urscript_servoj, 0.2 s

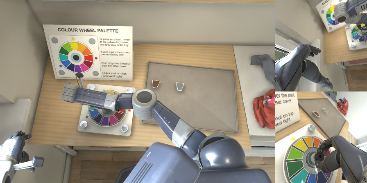R joints -30 76 -81 26 60 -116 154, 492 58 828, 0 -1 -100, -20 -98 1, 25, tips 14 27 124, 24 66 125, 6 67 125, -10 43 56, -22 42 51. L joints -91 -66 145 128 83 -114 20, 316 354 1052, 0 0 -100, -100 0 0, 96, tips 15 12 123, 21 -106 124, 4 -106 125, -13 -107 122, -28 -104 102. Torso joints 527. Base. Camera 70 40 1847, 39 -13 -91, -33 -95 0
servoj([-0.5154, 1.3341, -1.4073, 0.4459, 1.0478, -2.0189, 2.6881]) # right
rq_move(189) # right
set_thumb([0.014, 0.027, 0.124]) # right
set_index([0.024, 0.066, 0.125]) # right
set_middle([0.006, 0.067, 0.125]) # right
set_ring([-0.010, 0.043, 0.056]) # right
set_little([-0.022, 0.042, 0.051]) # right
servoj([-1.5894, -1.1551, 2.5283, 2.2307, 1.4493, -1.9823, 0.3435]) # left
rq_move(0) # left
set_thumb([0.015, 0.012, 0.123]) # left
set_index([0.021, -0.106, 0.124]) # left
set_middle([0.004, -0.106, 0.125]) # left
set_ring([-0.013, -0.107, 0.122]) # left
set_little([-0.028, -0.104, 0.102]) # left
set_torso([0.527])
set_base([0.000, 0.000, 0.0000])

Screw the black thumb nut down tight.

servoj([-0.5433, 1.3434, -1.3938, 0.3580, 1.0783, -2.0139, 2.7298]) # right
rq_move(225) # right
set_thumb([0.013, 0.026, 0.124]) # right
set_index([0.024, 0.065, 0.125]) # right
set_middle([0.006, 0.066, 0.125]) # right
set_ring([-0.011, 0.042, 0.056]) # right
set_little([-0.021, 0.041, 0.052]) # right
set_base([0.000, 0.000, 0.0003])
